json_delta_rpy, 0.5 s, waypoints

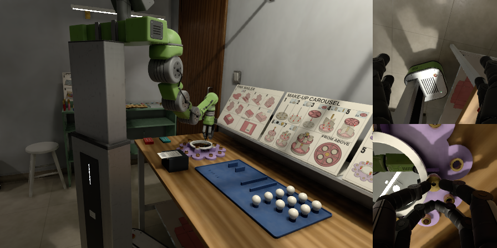R 612 -107 73, 0 1 -100, 97 23 0, 10, tips 16 -13 144, 18 13 145, -18 4 145, -18 -5 145. L 269 564 151, 0 0 -100, 95 -31 0, 126, tips 18 74 147, 18 -74 147, -18 -74 147, -18 74 147. Base. Camera -664 -861 539, 78 57 -25, 60 -80 4

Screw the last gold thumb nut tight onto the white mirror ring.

{"right": {"position": {"x": -0.6, "y": -2.2, "z": -0.6}, "rotation": {"roll": -0.5, "pitch": 0.0, "yaw": 1.1}, "grip": 0.23, "thumb": {"thumb_x": 1.0, "thumb_y": -11.4, "thumb_z": 2.2}, "index": {"index_x": 0.0, "index_y": 10.8, "index_z": 2.3}, "middle": {"middle_x": 0.0, "middle_y": 19.4, "middle_z": 1.8}, "ring": {"ring_x": 0.0, "ring_y": -18.2, "ring_z": 1.9}}, "left": {"position": {"x": 1.1, "y": -0.2, "z": -0.3}, "rotation": {"roll": 0.1, "pitch": 0.1, "yaw": 0.0}}, "base": {"forward": 0.0, "left": -0.1, "turn_left": 0.0}}
